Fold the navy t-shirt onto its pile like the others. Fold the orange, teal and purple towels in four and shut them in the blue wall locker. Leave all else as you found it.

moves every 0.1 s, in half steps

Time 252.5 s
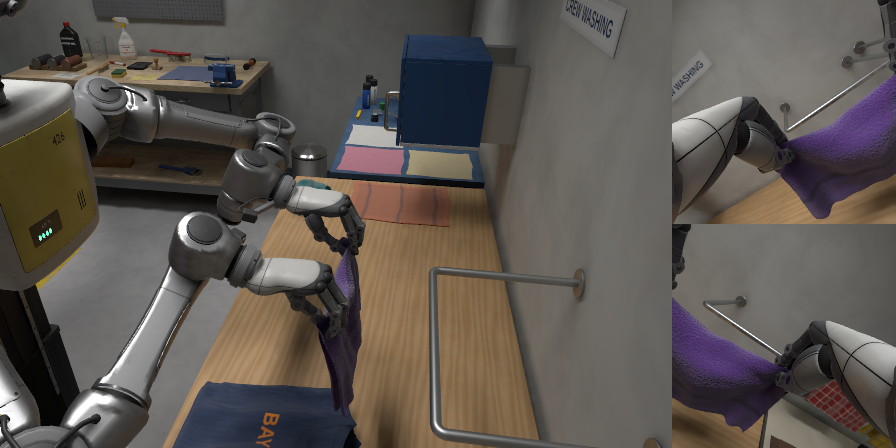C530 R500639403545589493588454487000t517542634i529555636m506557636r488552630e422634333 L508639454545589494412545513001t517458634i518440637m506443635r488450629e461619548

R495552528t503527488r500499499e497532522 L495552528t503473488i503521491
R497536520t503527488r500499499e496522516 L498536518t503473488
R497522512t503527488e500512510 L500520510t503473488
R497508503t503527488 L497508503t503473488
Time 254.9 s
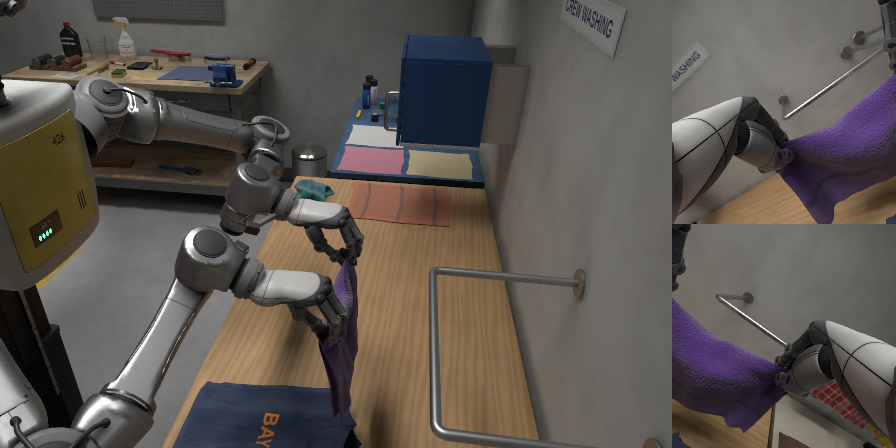C530 R500646407545589493588454487000t517542634i529555636m506557636r488551629e421639336 L508647458545589494412545513000t517458634i520440637m506443635r488449629e457623553

Rt503527488 Lt503473488
Rt503527488 Lt503473488
Rt503527488 Lt503473488
Rt503527488 Lt503473488
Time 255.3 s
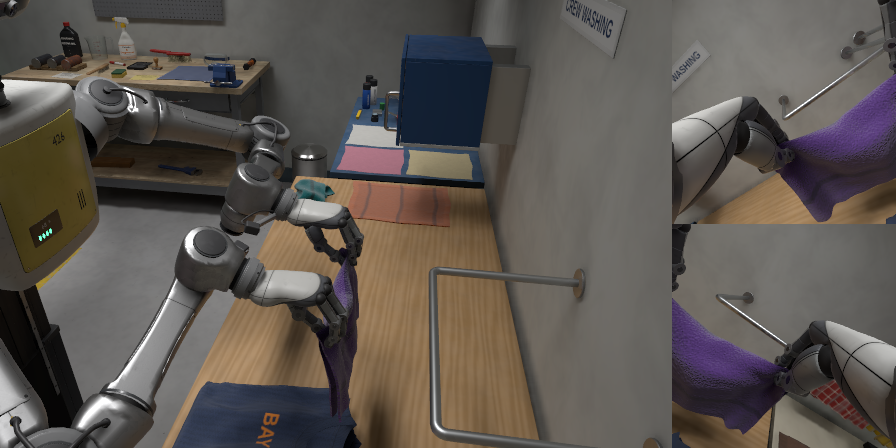C530 R500646407545589493588454487000t517542634i529555636m506557636r488551629e421639336 L508647458545589494412545513000t517458634i520440637m506443635r488449629e457623553

Rt503527488 Lt503473488
Rt503527488 Lt503473488
Rt503527488 Lt503473488
Rt503527488 Lt503473488
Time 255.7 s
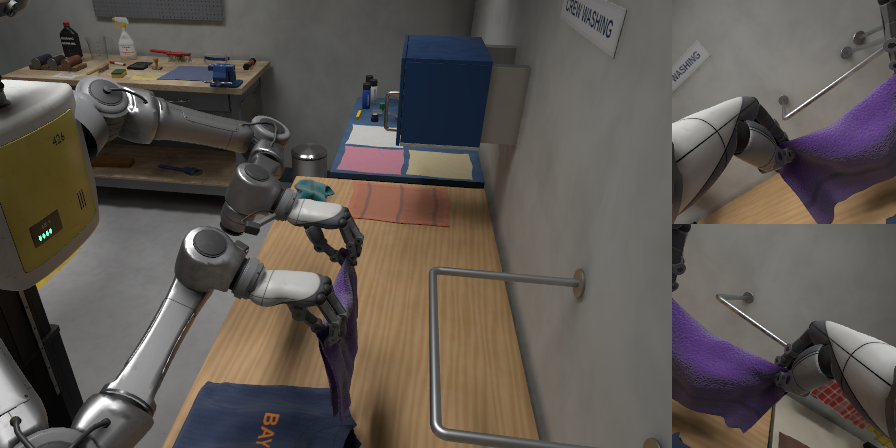C530 R500646407545589493588454487000t517542634i529555636m506557636r488551629e421639336 L508647458545589494412545513000t517458634i520440637m506443635r488449629e457623553

Rt503527488 Lt503473488 B500501500
Rt503527488 Lt503473488 B497506500
Rt503527488 Lt503473488 B493516500
Rt503527488 Lt503473488 B488527501
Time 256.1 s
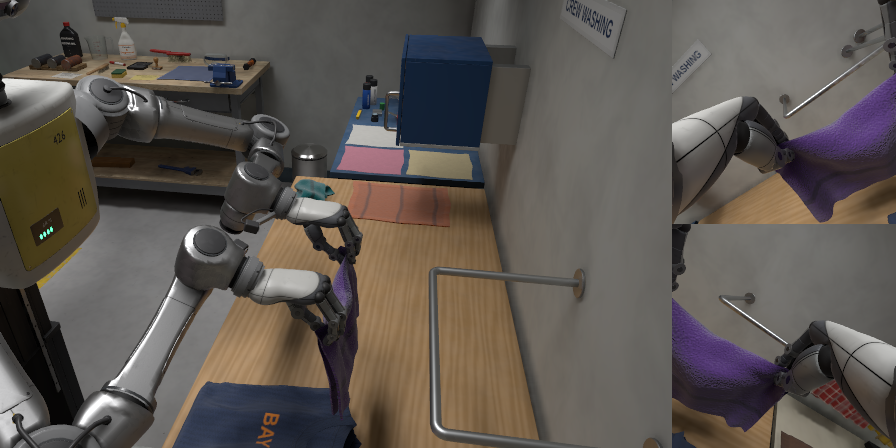C530 R499647410545589494588455487000t517542634i529555636m506557636r488551629e420639339 L507647461545589494412545513000t517458634i520440637m506443635r488449629e456623556

Rt503527488 Lt503473488 B483537501
Rt503527488 Lt503473488 B479545501
Rt503527488 Lt503473488 B476552501
Rt503527488 Lt503473488 B474557502
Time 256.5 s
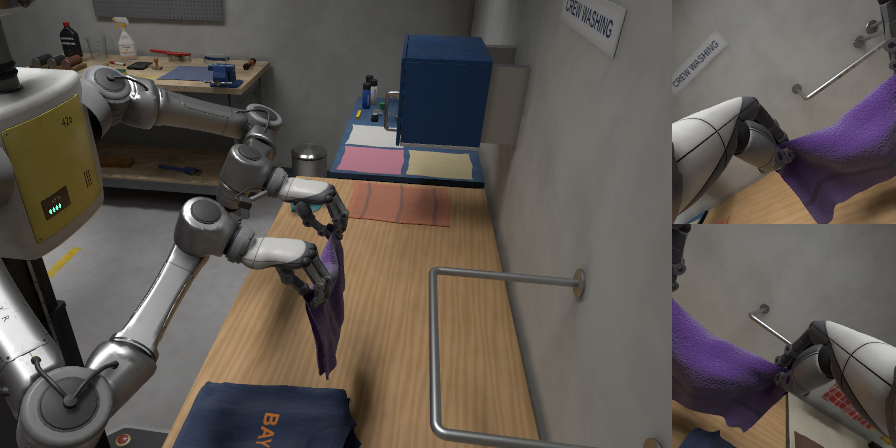C530 R493646434545589494588454487000t517542634i529555636m506557636r488551629e415639359 L500646485545589494412545513000t517458634i520440637m506443635r488449629e450623576

Rt503527488 Lt503473488 B473559502
Rt503527488 Lt503473488 B472560502
Rt503527488 Lt503473488 B473558501
Rt503527488 Lt503473488 B475555501
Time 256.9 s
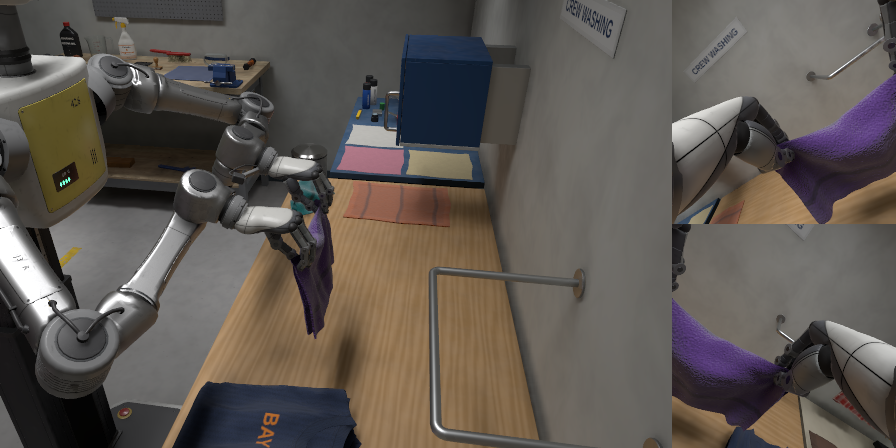C530 R485646462545589494588454488000t517542634i529555636m506557636r488551629e408639386 L493646513545589494412545512000t517458634i520440637m506443635r488449629e442623603

Rt503527488 Lt503473488 B478549501
Rt503527488 Lt503473488 B481541501
Rt503527488 Lt503473488 B485532501
Rt503527488 Lt503473488 B490523501
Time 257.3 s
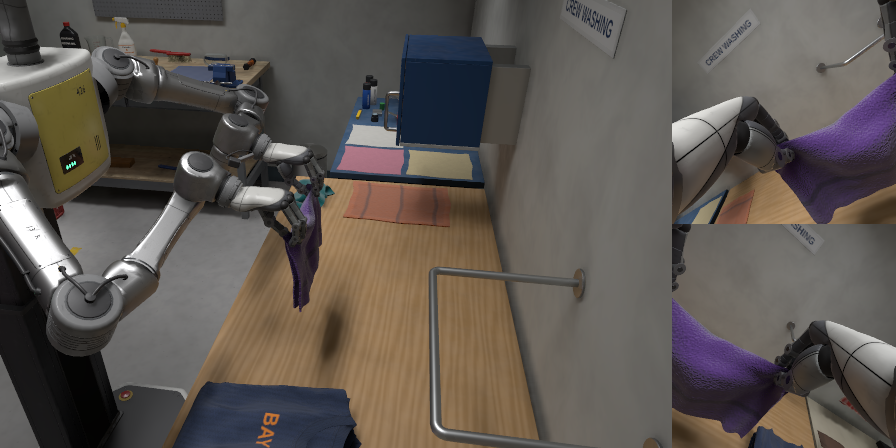C530 R481646480545589493588454488000t517542634i529555636m506557636r488551629e402639406 L487647531545589494412545512000t517458634i520440637m506443635r488449629e436623623

Rt503527488 Lt503473488 B495512501
Rt503527488 Lt503473488
Rt503527488 Lt503473488
Rt503527488 Lt503473488
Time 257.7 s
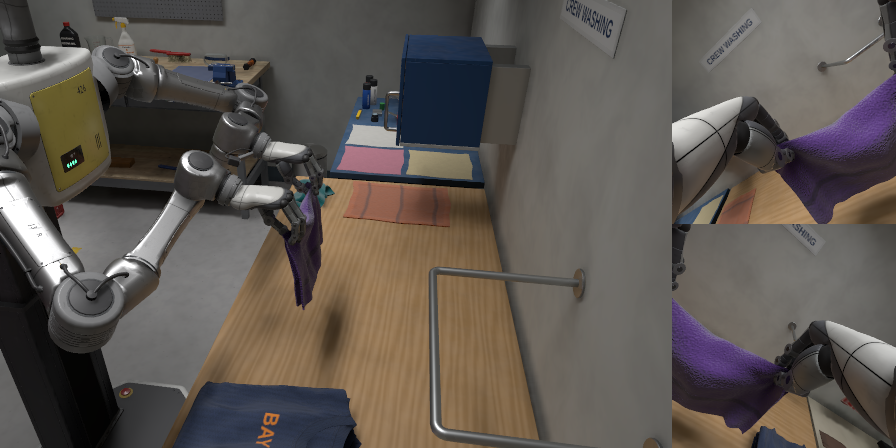C530 R480647481545589494588455488000t517542634i529555636m506557636r488551629e402639409 L487647532545589494412545512000t517458634i520440637m506443635r488449629e435623626

Rt503527488 Lt503473488
Rt503527488 Lt503473488
Rt503527488 Lt503473488
Rt503527488 Lt503473488
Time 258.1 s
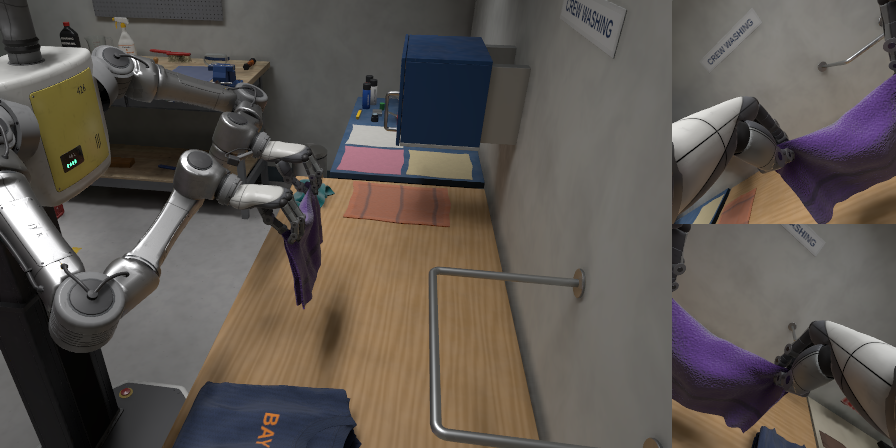C530 R480646482545589494588454488000t517542634i529555636m506557636r488551629e402639409 L487646533545589494412545512000t517458634i520440637m506443635r488449629e435623626

Rt503527488 Lt503473488
Rt503527488 Lt503473488
Rt503527488 Lt503473488
Rt503527488 Lt503473488
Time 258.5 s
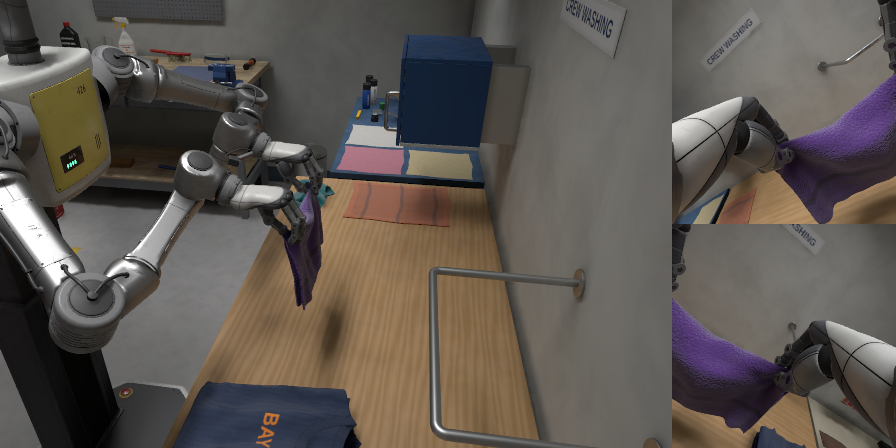C530 R480646481545589494588454488000t517542634i529555636m506557636r488551629e402639409 L487647532545589494412545512000t517458634i520440637m506443635r488449629e435623626

Rt503527488 Lt503473488
R498504501t503527488 L498504501t503473488
R498514500t503527488e502516500 L498514500t503473488e500516500
R498528500t503527488e502530500 L498528500t503473488e502530499
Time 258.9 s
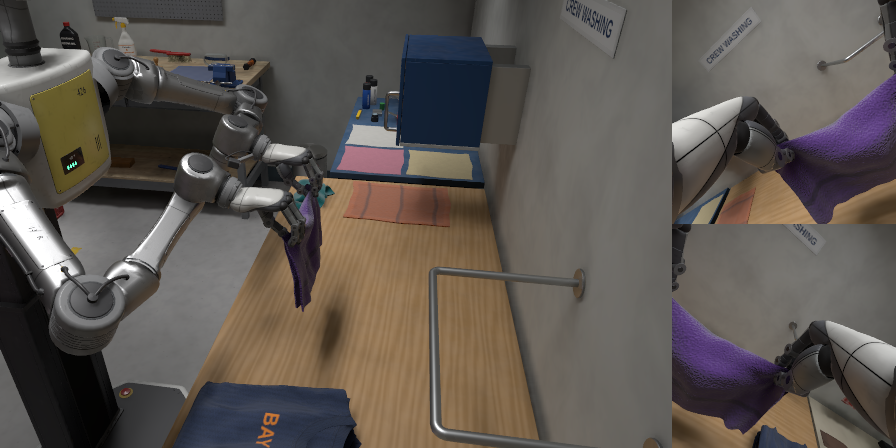C530 R480649481545589494588454488000t517542634i529555636m506557636r488551629e402640409 L487649532545589494412545512000t517458634i520440637m506443635r488449629e435625626

R498538500t503527488e502540500 L498538500t503473488e500542498
R498548500t503527488e498546501 L498548500t503473488e498546500
R496552499t503527488e496548501 L496552499t503473488e498548500
R496544499t503527488e498544500 L496544501t503473488e498546500
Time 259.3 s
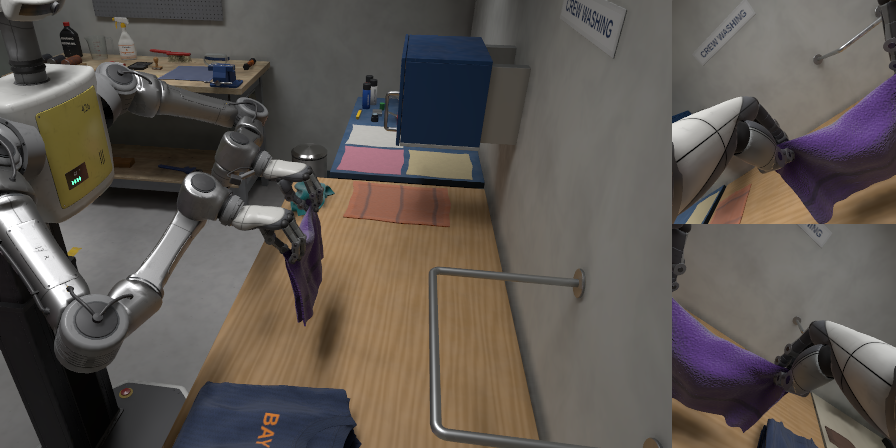C530 R480660481545589494588455488000t517542634i529555636m506557636r488551629e401650409 L487660532545589494412545512000t517458634i520440637m506443635r488449629e435634626

R498538500t503527488e502540500 L496538501t503473488e500542500
R498538501t503527488e502540500 L498538500t503473488e500540498
R498538501t503527488e502540500 L498536500t503473488e502538499
R498540500t503527488e500542500 L498540500t503473488e500542500
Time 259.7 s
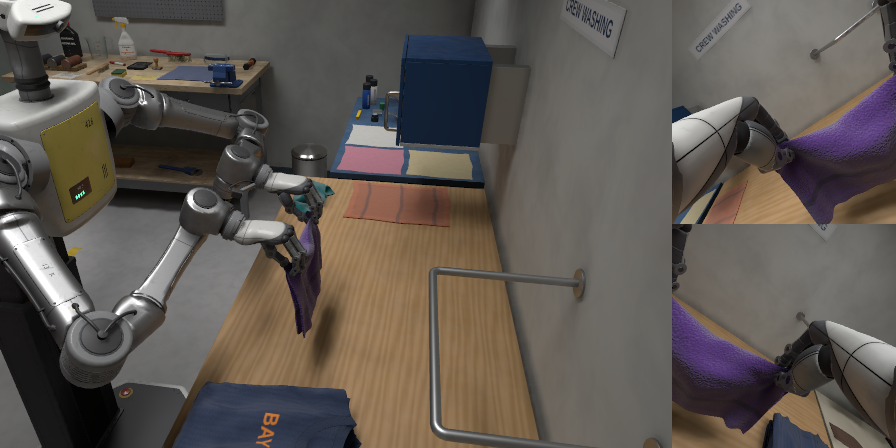C530 R480668481545589494588454488000t517542634i529555636m506557636r488551629e401659409 L487668532545589494412545512000t517458634i520440637m506443635r488449629e435643626

R498540500t503527488e500542500 L498540501t503473488e500542500
R496538499t503527488e502540500 L498538500t503473488e500540498
R496536499t503527488e502540500 L498536500t503473488e502540499
R498540500t503527488e502542500 L496540499t503473488e500542498
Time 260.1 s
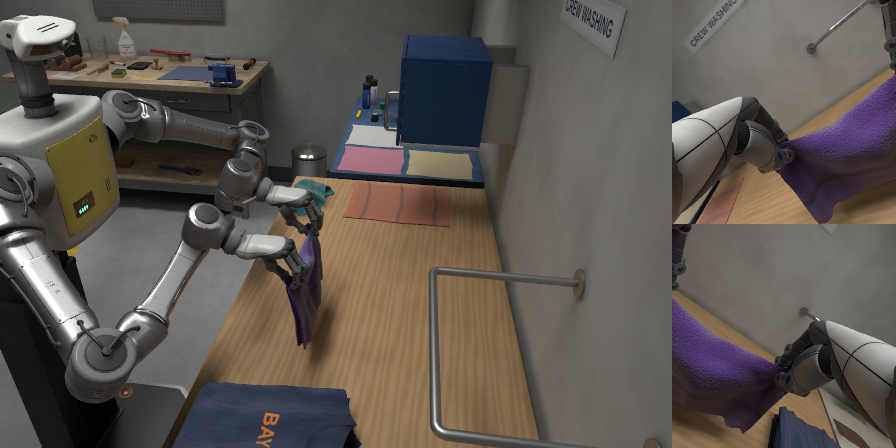C530 R480677481545589494588454488000t517542634i529555636m506557636r488551629e401668409 L487677532545589494412545512000t517458634i520440637m506443635r488449629e435652626

R498540500t503527488e502542500 L496540501t503473488e500542500
R498534501t503527488e504538501 L498534501t503473488e502538499
R498522501t503527488e506530501 L498522500t503473488e504530499
R498508500t503527488 L498508500t503473488
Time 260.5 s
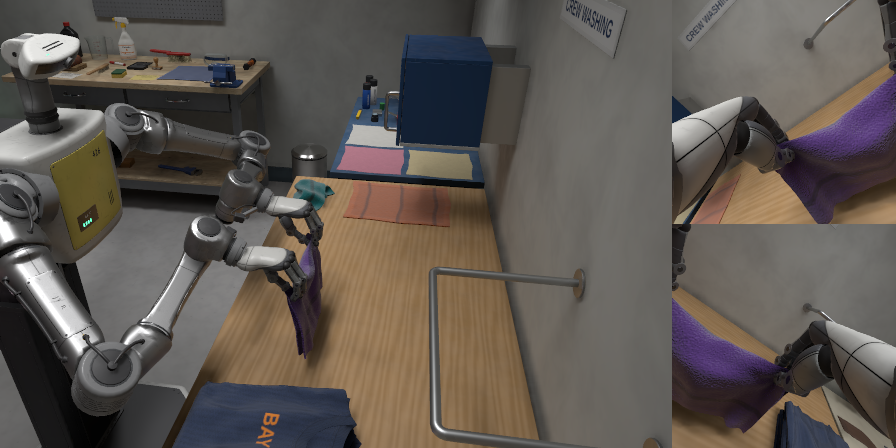C530 R480684481545589494588454488000t517542634i529555636m506557636r488551629e402676409 L487684532545589494412545512000t517458634i520440637m506443635r488449629e435660626

Rt503527488 Lt503473488
Rt503527488 Lt503473488
Rt503527488 Lt503473488
Rt503527488 Lt503473488
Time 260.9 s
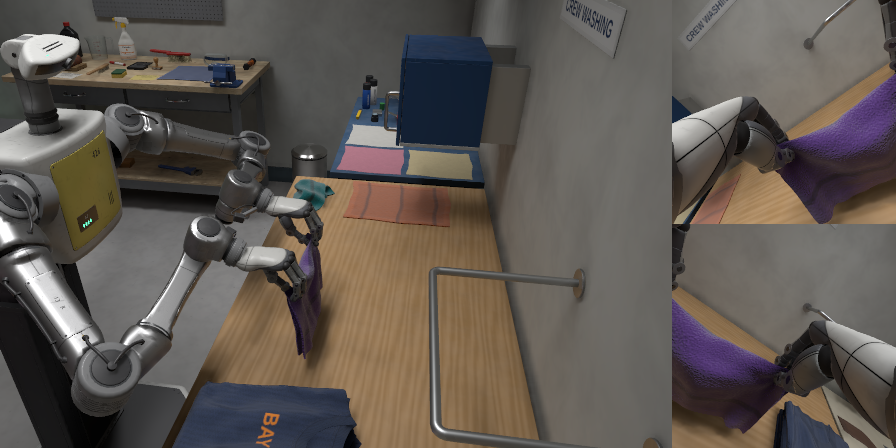C530 R480684481545589494588454488000t517542634i529555636m506557636r488551629e402676409 L487684532545589494412545512000t517458634i520440637m506443635r488449629e435661626

Rt503527488 L498500500t503473488
Rt503527488 Lt503473488
Rt503527488 Lt503473488
Rt503527488 Lt503473488
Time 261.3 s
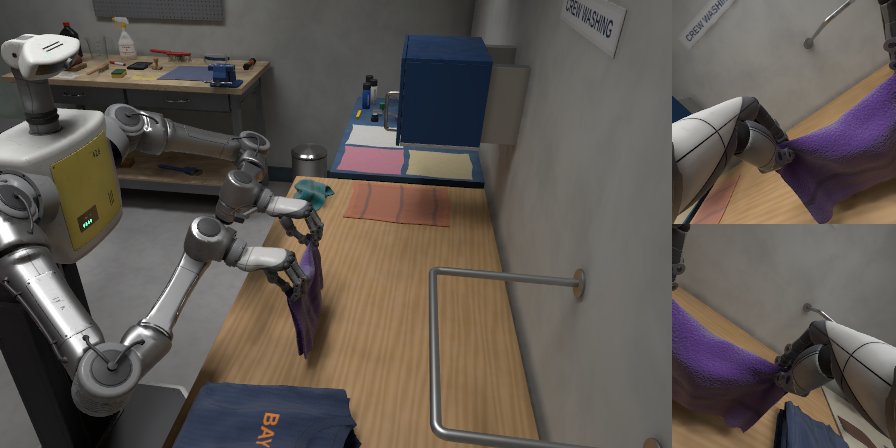C530 R480684481545589494588454488000t517542634i529555636m506557636r488551629e402676409 L487684532545589494412545512000t517458634i520440637m506443635r488449629e435661626

R504498499t503527488 L504498499t503473488
R513500497t503527488 L513498497t503473488
R528500495t503527488 L530500495t503473488
R544502490t503527488 L547502493t503473488
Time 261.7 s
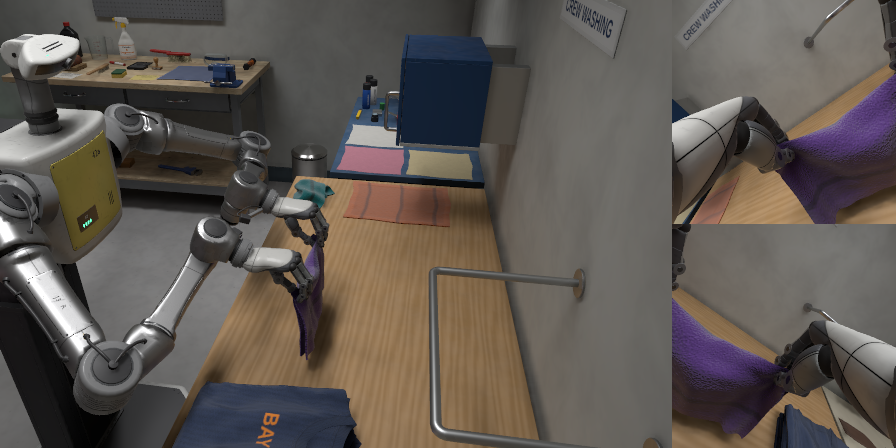C530 R485684480545589494588455488000t517542634i529555636m506557636r488551629e403676409 L492684532545589494412545512000t517458634i520440637m506443635r488449629e436660626

R555504487t503527488 L557502494t503473488e511490488
R557504487t503527488 L559504494t503473488e513486489
R552506488t503527488 L553508493t503473488
R546508489t503527488e513490507 L547508493t503473488
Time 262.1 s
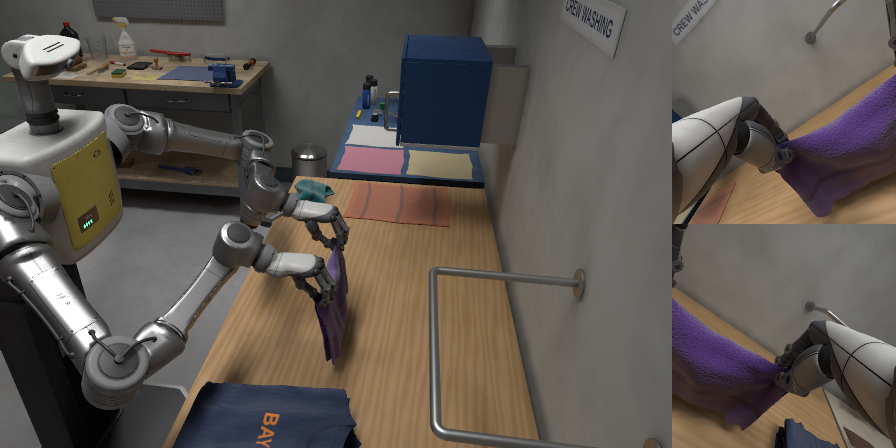C530 R497686478545589494588455488000t517542634i529555636m506557636r488551629e405674411 L505686530545589495411545512000t517458634i520440637m506443635r488449629e438658623

R537510491t503527488e511492507 L538510495499502498500t503473488
R529512493500502498500t503527488e508498508 L532510498t503473488
R522514495t503527488 L523512498t503473488
R517514496t503527488 L517514498500502500500t503473488
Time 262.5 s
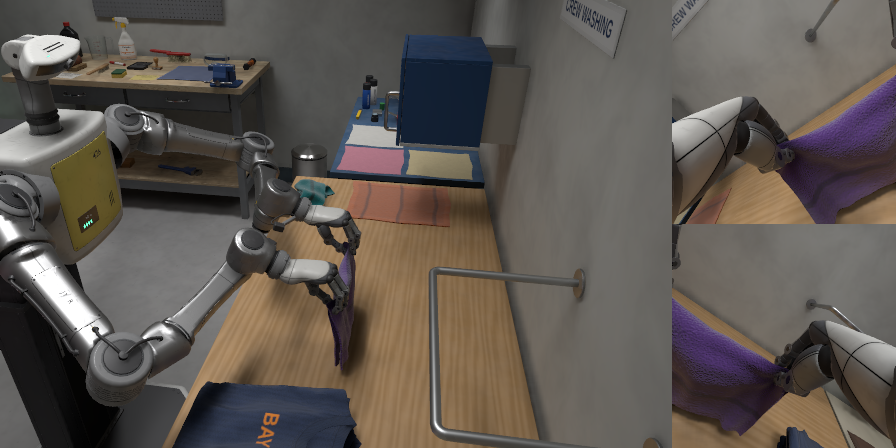C530 R504689476545589493588455487000t517542634i529555636m506557636r488551629e407673412 L512689529545589494412545513000t517458634i520440637m506443635r488449629e439659621

R511514497t503527488 L511516499t503473488
R505514497t503527488 L504516499t503473488
R496518499t503527488 L496516501499500498500t503473488
R485520502500500498500t503527488 L485520500499500496500t503473488
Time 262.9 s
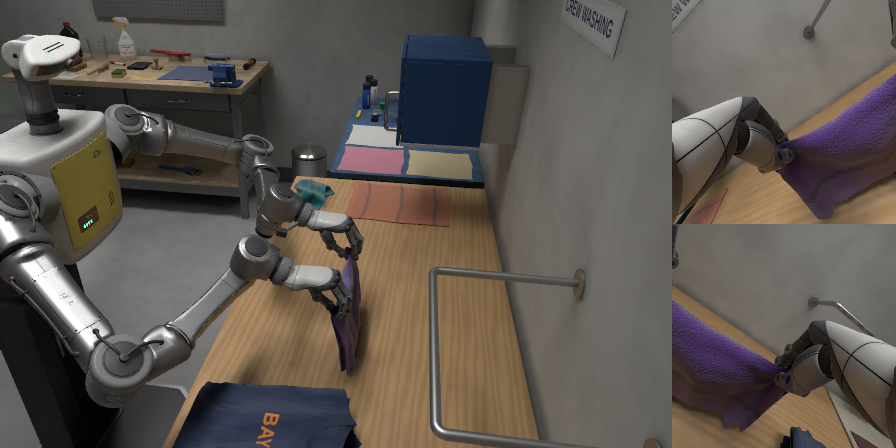C530 R505693476545589493588454487000t517542634i529555636m506557636r488551629e406675413 L512693529545589493412546513000t517458634i520440637m506443635r488449629e438661620

R472524503499500496500t503527488 L472524503499500496500t503473488
R462526505500500494500t503527488 L462526505499500496500t503473488
R457528506500500494500t503527488e475524494 L459526506500500494500t503473488e483522510
R459526506500500494500t503527488 L459528506500500494500t503473488
